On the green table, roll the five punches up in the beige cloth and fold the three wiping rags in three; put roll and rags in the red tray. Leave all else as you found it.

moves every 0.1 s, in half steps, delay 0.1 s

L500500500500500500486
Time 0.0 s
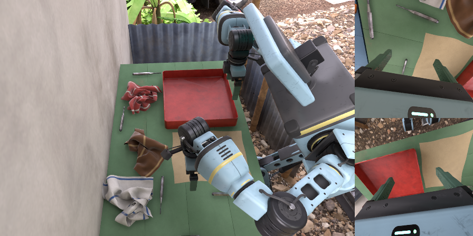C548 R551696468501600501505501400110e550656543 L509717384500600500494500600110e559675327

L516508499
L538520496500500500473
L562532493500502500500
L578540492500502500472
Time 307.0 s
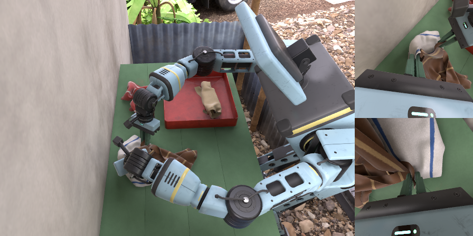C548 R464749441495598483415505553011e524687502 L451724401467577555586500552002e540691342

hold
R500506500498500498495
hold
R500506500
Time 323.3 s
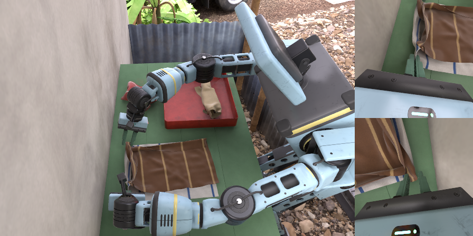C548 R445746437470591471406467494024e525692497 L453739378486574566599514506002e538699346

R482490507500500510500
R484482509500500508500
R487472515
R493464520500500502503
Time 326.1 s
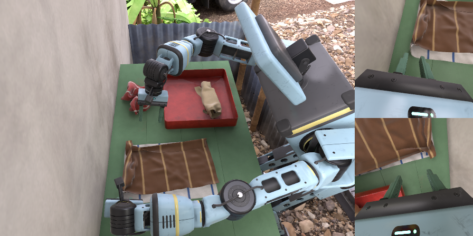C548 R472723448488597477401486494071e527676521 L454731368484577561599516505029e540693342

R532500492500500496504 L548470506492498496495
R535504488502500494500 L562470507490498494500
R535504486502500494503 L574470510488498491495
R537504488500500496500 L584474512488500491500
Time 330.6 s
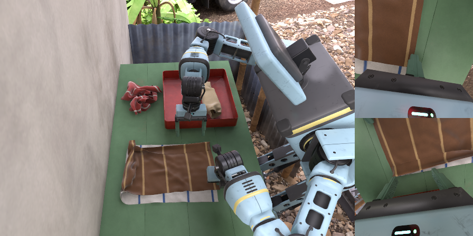C548 R511730437501598479400500495090e528676523 L536747392498597526600500505000e571693308

hold
hold
hold
R486508505504500500497
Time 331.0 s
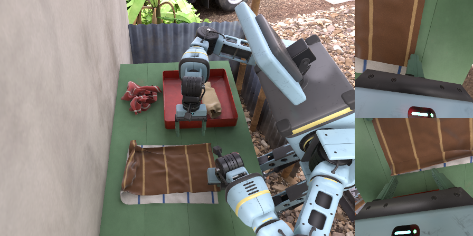C548 R511730437501598479400500495090e528677523 L536747391498597526600500505000e571692308

R471520511510502500500
R461528514514504501494
R457532518514504501492
R457534516514504501500
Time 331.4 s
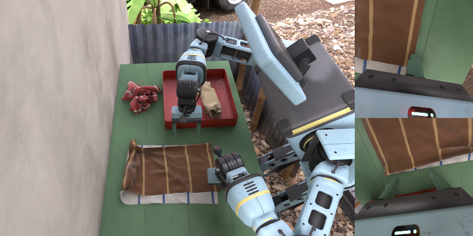C548 R504735439500599487400500496079e527678520 L536747391498597526600500505000e571692308

R459534512516502501500
R466532502516502501500
R470532497514504501500e494504458
R476530495512504501500
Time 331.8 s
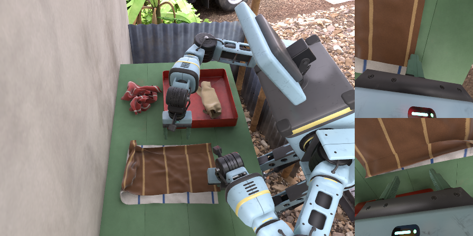C548 R496742441500600498400500499079e525680512 L536747391498597526600500505000e571692308

R482526493508502500500
R490522492
R496518494
R498512496
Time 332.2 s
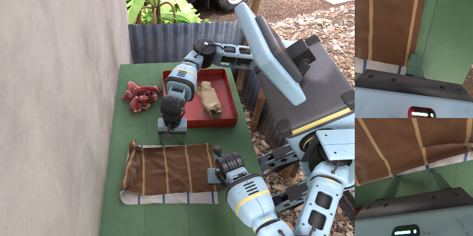C548 R493748440501600503400501500079e525682507 L536747391498597526600500505000e571692308

R500508496
R500506498
hold
hold
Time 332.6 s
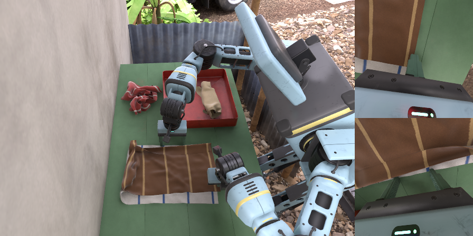C548 R493749439501600503400501500079e525683507 L536747391498597526600500505000e571692308

R498504502502498502500
R494504506
R492504510500496500500
R489504512500494500497
R487504511500494502490
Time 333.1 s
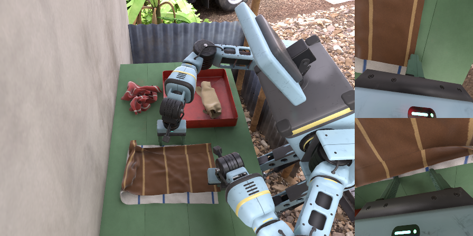C548 R492749440501600503400501497079e525683508 L536747391498597526600500505000e571692308

R487504513502496502500
R487504513502494502509
R489504514
R491504512500496500500
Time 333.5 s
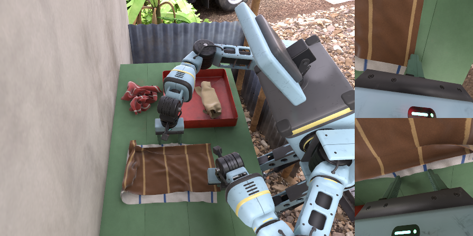C548 R489749443500600503400500493078e525683509 L536747391498597526600500505000e571692308

R492504510500496500500
R494504508
hold
hold
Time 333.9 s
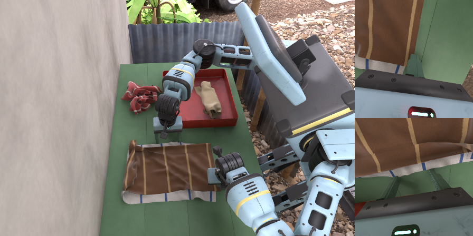C548 R488749444500600503400501492078e525683510 L536747391498597526600500505000e571692308

hold
hold
R502490500500500502504
R506478498498500502507
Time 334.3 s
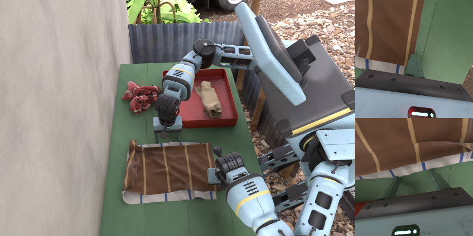C548 R488748444500600503400500492082e525683510 L536747391499597526600500505000e571692308

R508470496496502500500
R512470493494502500503
R523476481492502500500
R535484470492502500500
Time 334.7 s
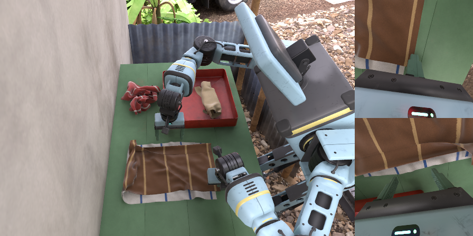C548 R491742442500600498400500493088e525680512 L536747391499597526600500505000e571692308

R548488456490502500500
R559490447490502500500
R561494447490502498500
R554498451492500498503e499492478
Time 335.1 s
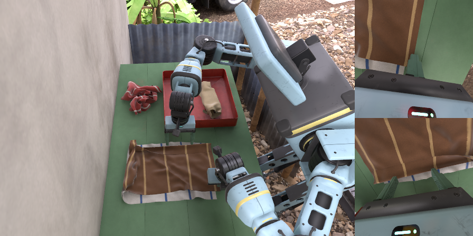C548 R503740431500600491400500495088e525680510 L536747391499597526600500505000e571692308

R546506460498500500500
R542514468
R533522478502500500500
R525526485502500498500
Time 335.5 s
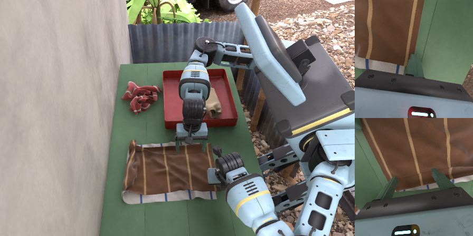C548 R512743424500600491400499495091e525679505 L536747391499597526600500505000e571692308

R514524493
R504520498
R500516504
R500512506
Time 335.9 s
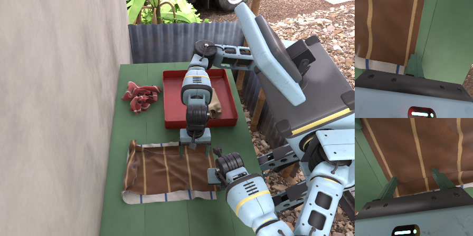C548 R514747424501600491400500495091e525681504 L536747391499597526600500505000e571692308

R500506510
R499502512
R499500516500500500497
R499500520500500500509
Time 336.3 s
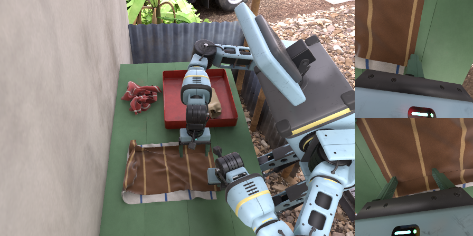C548 R514748426501600491400500495091e525682507 L536747391499597526600500505000e571692308

R499500524
R499502528
R499502528
R497500528
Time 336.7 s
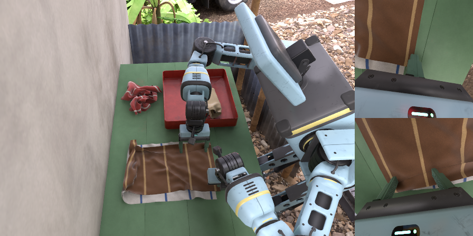C548 R514748432501600491400500495090e525682512 L536747391499597526600500505000e571692308

R499500528
R499500528
R499500528
R499500528
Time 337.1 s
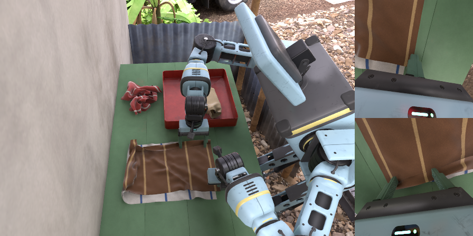C548 R514748438501600491400500495090e526682518 L536747391499597526600500505000e571692308

R499500530
R499500530
R499500530
R497500530
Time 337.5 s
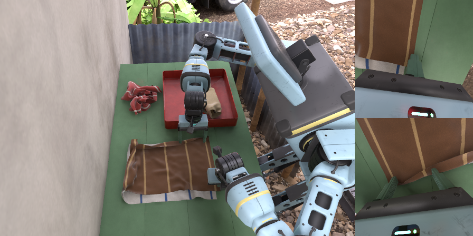C548 R513748445501600491400500495090e527682525 L536747391499597526600500505000e571692308

R499502530
R499502526e507494520
R499500520
R499496516
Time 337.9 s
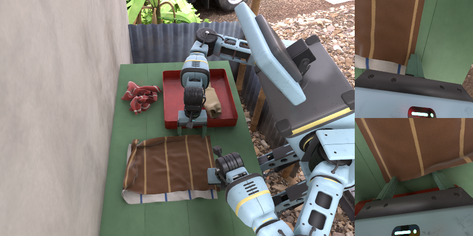C548 R513748450501600491400500495090e529681530 L536747391498597526600500505000e572692308

R497488514
R494474510
R492460508
R488450503500500500487
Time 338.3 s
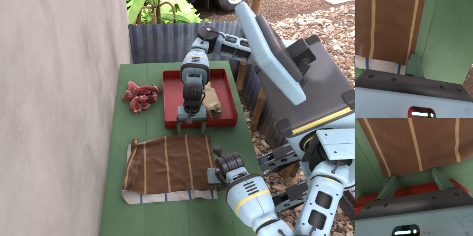C548 R512743453501600491400500495090e530679532 L536747391499597526600500505000e571692308

R480444495498500500500
R477440487496500500471
R475442483494500500500
R475452483494500500500
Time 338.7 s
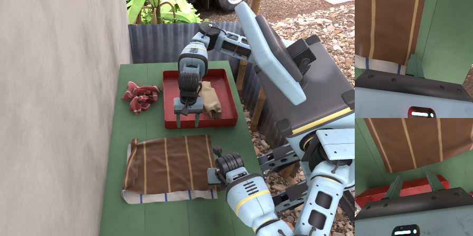C548 R507730451501599488400500495060e530674530 L536747391499597526600500505000e571692308

R484472489
R494490496498500500500
hold
hold
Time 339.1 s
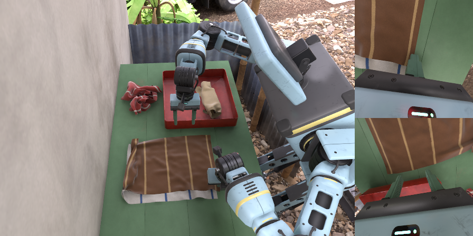C548 R505726449501599486400500495060e530673529 L536747391499597526600500505000e571692308

R496516490502500500495e497496486 L492476500498498500515
R491530480504500500491e491504474 L480452499496498500529
R489532477 L460458498494500500500
R491530480502500500497 L442478497492502500528
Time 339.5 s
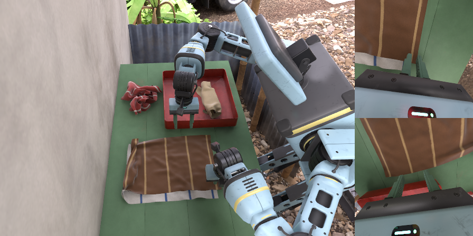C548 R503731446501599488400501495051e528674525 L532740390499597523600500506028e568689310

R491528480 L424490496492500500500
R491526480502500502500 L414492496492500500505
R491524482 L416494496492500500500
R493526484 L428498499494500500500e464490532
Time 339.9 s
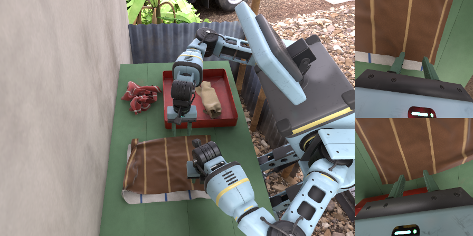C548 R501737441500599489400500495048e527677520 L514738389500598517600499505046e559688317

R493528484502500500500 L444510499494500502500
R495530484502500500497 L460520500
R495530488502500500500 L472528499
R496530492 L480530499498500500500
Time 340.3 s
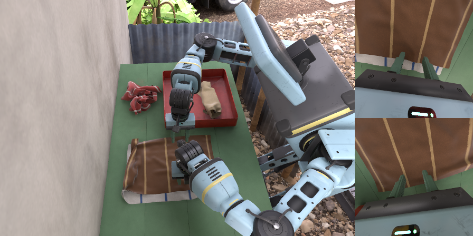C548 R500744438501600491400500495045e526681515 L505742389499599515600500505046e554688322

R498524496 L490526502
R500520500 L496520502
R500516500 L500516500
R500512500 L502514498
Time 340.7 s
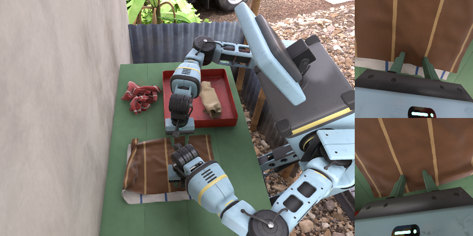C548 R500748438501600491400500495045e525683515 L503746389500599514600500505046e553690323

hold
R500506500
L500504500
hold
R500504500502500500496 L500504500500500500495
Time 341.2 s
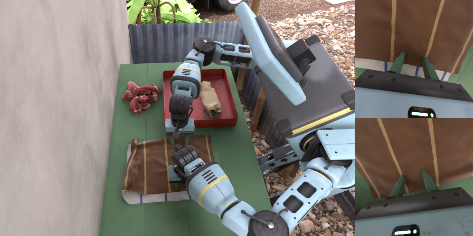C548 R500749437501600491400500495045e525684515 L503747389499599514600500505046e553691323

hold
hold
hold
R498504500500500500496 L500504498500500500495
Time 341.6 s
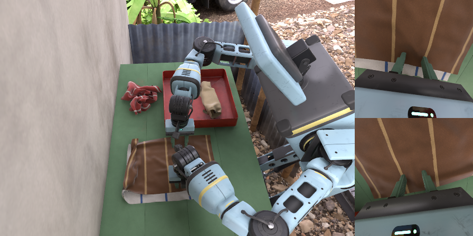C548 R500749438501600492400500495041e525684514 L503747389499599514600500505041e553691323

hold
hold
R500504500500500502495 L500504500500500498495
hold
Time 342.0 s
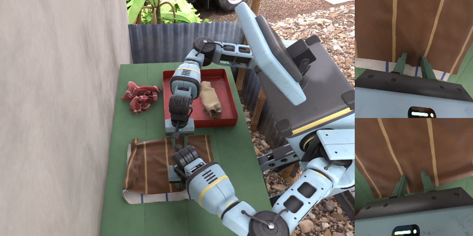C548 R500749437500600492400500495033e525683514 L503747389499599514600500505032e553691323

R500504500500500500500
hold
R500506500500500500495 L500504500500500500496
hold
hold
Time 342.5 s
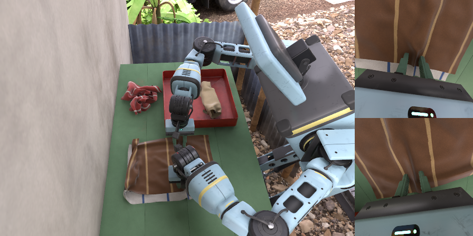C548 R500749437500600491400500495028e525683514 L503747389499599514600500505028e553691323

hold
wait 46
R498504500500500500495 L500504500500500500495
hold
hold
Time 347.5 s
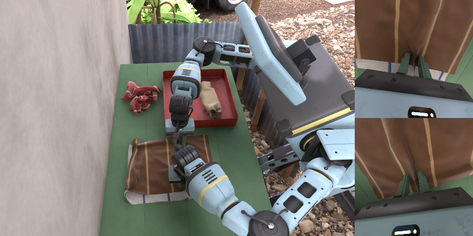C548 R500749437500600491400500495023e525684514 L503747389499599514600500505023e553691323

hold
R500504500500500500496 L500504498500500500495
hold
hold
hold
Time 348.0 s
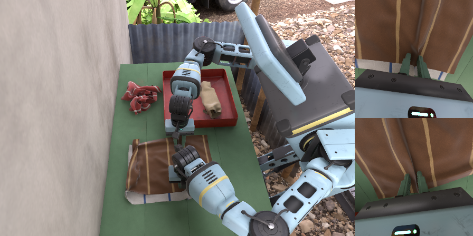C548 R500749437500600491400500495019e525684514 L503747389499599514600501505018e553691322

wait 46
R500504500500500500495 L500504500500498498495
hold
hold
hold
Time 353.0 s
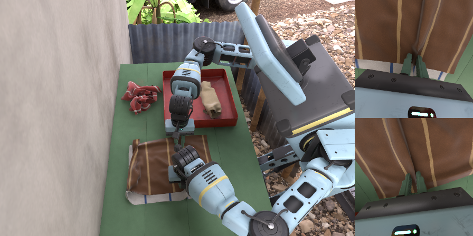C548 R500749437500600491400500495014e525684514 L503747389499599514600500506013e553691323

R500504502500500500496 L500504498498500500496
hold
R500504500500500500497
hold
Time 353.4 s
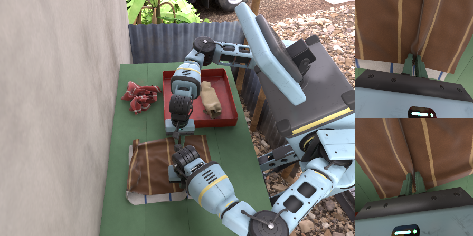C548 R500749437500600491400500495006e525684515 L503747389499599514600500506009e553691323

L500504500500500500497
hold
L500504498500500500503
hold
R500504500500500500495 L500504500500500498495
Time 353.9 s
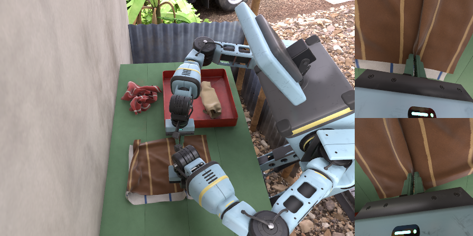C548 R500749437500600491400500495006e525684514 L503747389499599514600501506005e553691323

hold
hold
hold
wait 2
R500502500500500498511
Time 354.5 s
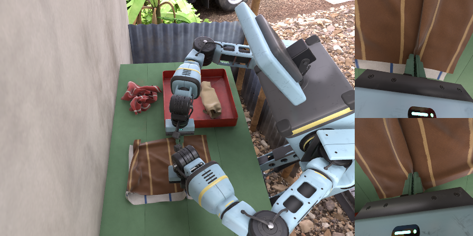C548 R500749437500600491400499495003e525684515 L503747389499599514600500506003e553691323

R500500500500500498528
R498498500
R498496500502500500522
R498498498
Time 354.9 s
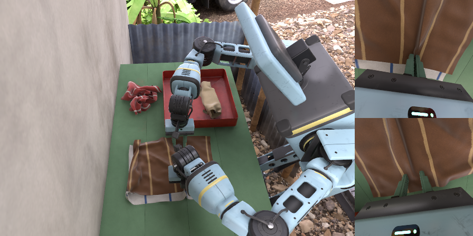C548 R500748437501600491400500495038e525683514 L503747389499599514600500506003e553691323

R498498496502500500518
R498500498502500500500
R498500498504500500509
R496500500
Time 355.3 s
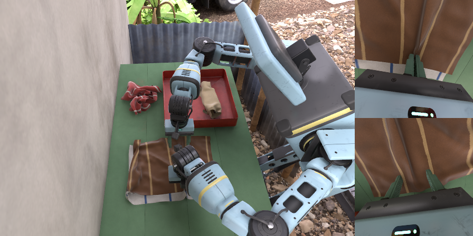C548 R500748437501600493400500495069e525683512 L503747389499599514600500506003e553691323

R498500500502500500500e500488492
R500502500e500490494
R500506498e500500498
R500510500e498508498
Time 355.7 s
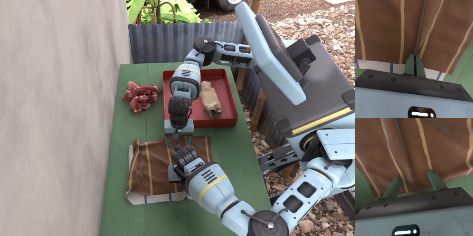C548 R499748437500600495400500495070e525682511 L503747389499599514600500506003e553691323

R498508500
hold
hold
R500508500500500502495
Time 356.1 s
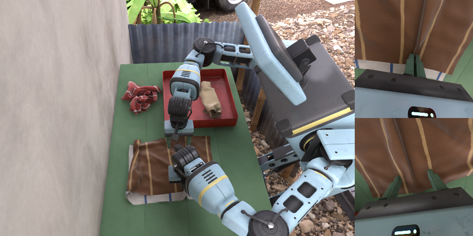C548 R499749437501600494400501495070e525682511 L503747389499599514600500506003e553691323

hold
hold
hold
R498508500500500500495
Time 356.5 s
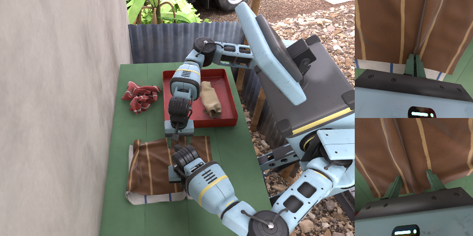C548 R499749437500600494400500495065e525682511 L503747389499599514600500506003e553691323

hold
R498506500500500502495
hold
hold
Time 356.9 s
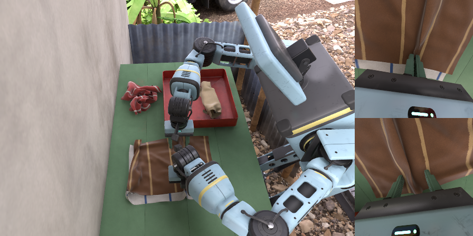C548 R499749437500600495400500495056e525682511 L503747389499599514600500506003e553691323

R498508500500500500495
hold
hold
R498506500500500502494
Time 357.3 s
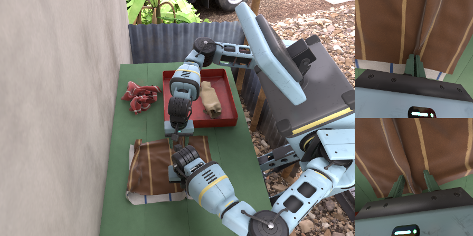C548 R499749437501600495400501495051e525682511 L503747389499599514600500506003e553691323

hold
hold
hold
R500508500500500500495
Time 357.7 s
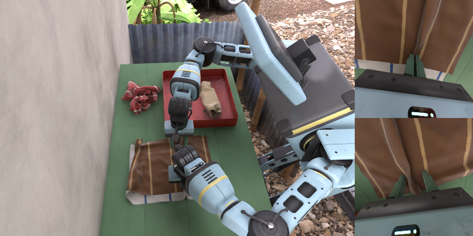C548 R499749437500600495400500495045e525682511 L503747389499599514600500506003e553691323

hold
hold
hold
R498506500500500500495
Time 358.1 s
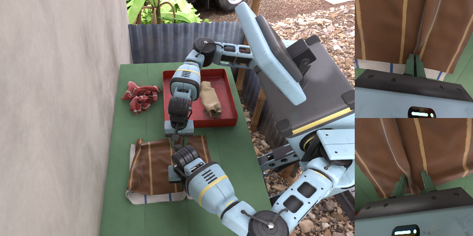C548 R499749437500600495400500495040e525682511 L503747389499599514600500506003e553691323

hold
hold
hold
hold
hold
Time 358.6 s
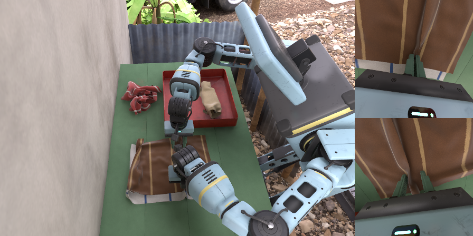C548 R499749437501600495400500495035e525682511 L503747389499599514600500506003e553691323

hold
hold
hold
R500506502500500500495
